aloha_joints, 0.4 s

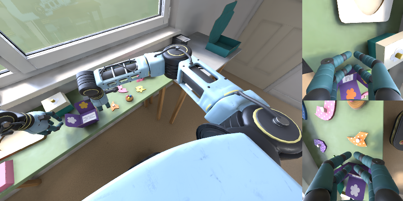R joints 88 11 -96 91 69 -77 -98, 498 50 76, 33 7 -94, -94 -1 -33, 3, tips 19 -10 132, 19 10 131, -19 10 131, -19 -10 131. L joints 46 66 -50 115 -116 79 43, 497 281 67, 34 -6 -94, 94 0 34, 3, tips 19 9 131, 19 -10 131, -19 -10 131, -19 10 131. Torso joints 601. Base. Camera 117 -33 530, 50 -27 -82, -48 -88 0
[0.811, 1.155, -0.878, 2.014, -2.030, 1.370, 0.745, 0.03, 0.019, 0.009, 0.131, 0.019, -0.010, 0.131, -0.019, -0.010, 0.131, -0.019, 0.010, 0.131, 1.535, 0.190, -1.669, 1.590, 1.202, -1.345, -1.703, 0.03, 0.019, -0.010, 0.132, 0.019, 0.010, 0.131, -0.019, 0.010, 0.131, -0.019, -0.010, 0.131, 0.601, 0.000, 0.000, 0.000]

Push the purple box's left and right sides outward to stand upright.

[0.796, 1.139, -0.894, 2.005, -2.059, 1.352, 0.754, 0.03, 0.019, 0.009, 0.132, 0.019, -0.010, 0.131, -0.019, -0.010, 0.131, -0.019, 0.010, 0.132, 1.516, 0.169, -1.682, 1.567, 1.184, -1.330, -1.696, 0.03, 0.019, -0.010, 0.132, 0.019, 0.010, 0.132, -0.019, 0.010, 0.131, -0.019, -0.010, 0.131, 0.601, 0.000, 0.000, 0.000]
